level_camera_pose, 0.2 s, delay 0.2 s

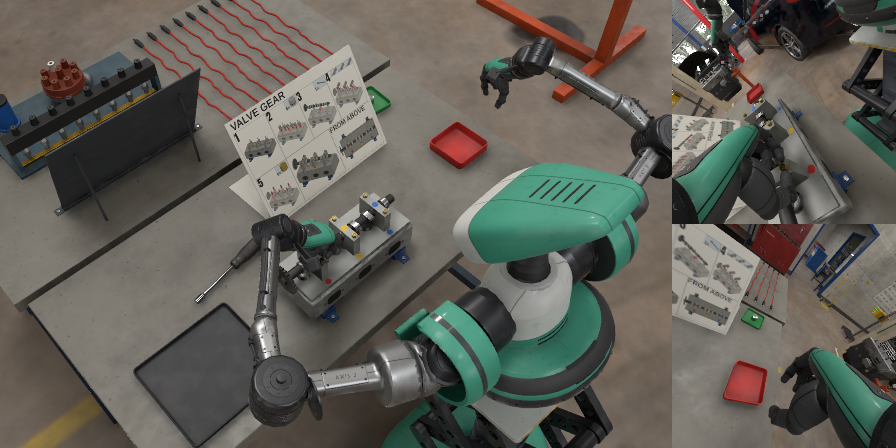R 363 1153 1265, 0 100 0, -43 1 90, 22, tips 15 21 124, 16 72 125, 6 44 74, -10 40 66, -21 39 60. L -55 1251 847, 0 100 0, -75 0 -66, 7, tips 18 -31 106, 18 -63 108, 6 -43 74, -10 -41 66, -22 -39 60. Base. Camera 1404, -1 80 61, 100 2 0
R591788566500600500457501590022t500500500i500500500m500500500r500500500l500500500 L486813462500600500425500434007t500500500i500500500m500500500r500500500l500500500 B500500500

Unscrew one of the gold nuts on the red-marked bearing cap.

L487813462500600499401500517002i501508500
